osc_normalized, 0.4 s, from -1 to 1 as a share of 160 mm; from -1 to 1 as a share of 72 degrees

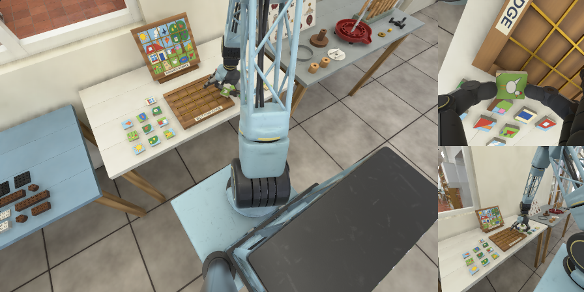R 571 -258 54, 12 -1 -99, 86 50 10, 39, tips 0 -33 158, 30 112 166, 0 30 160, -30 112 166. Camera -7 168 805, 38 -25 -89, -55 -83 0

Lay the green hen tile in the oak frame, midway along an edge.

[-0.047, 0.468, -0.006, -0.009, -0.016, -0.235, 0.67, 0.000, 0.000, 0.000, 0.000, 0.000, 0.000, 0.000, 0.000, 0.000, 0.000, 0.000, 0.000]
